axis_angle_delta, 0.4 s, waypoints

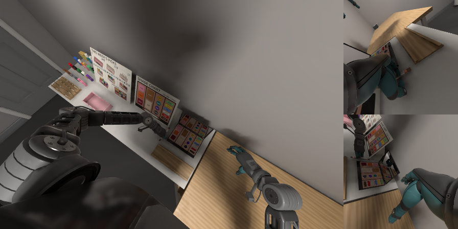R 379 -233 264, 0 1 -100, 70 71 1, 96, tips 15 -12 123, 21 106 124, 4 106 125, -13 107 122. L 298 199 4, 0 -1 -100, -2 100 -1, 8, tips 17 -30 106, 18 -63 107, 6 -44 74, -10 -40 66. Base. Head 35 69. Camera 206 32 896, 30 21 -93, 57 -82 0

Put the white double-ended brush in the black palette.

right position: 0.0 0.0 0.0; rotation: -0.72 -0.62 -0.31 0.2; thumb: 0.0 0.0 0.0; index: 0.0 0.0 0.0; ring: 0.0 0.0 0.0
left position: -2.7 0.8 0.6; rotation: 0.41 -0.75 -0.52 0.8; gripper: 0.9; thumb: 0.0 0.1 0.1; index: -0.1 -0.2 0.2; middle: 0.1 0.0 0.0; ring: 0.0 0.0 0.0
base: 0.0 0.0 0.0
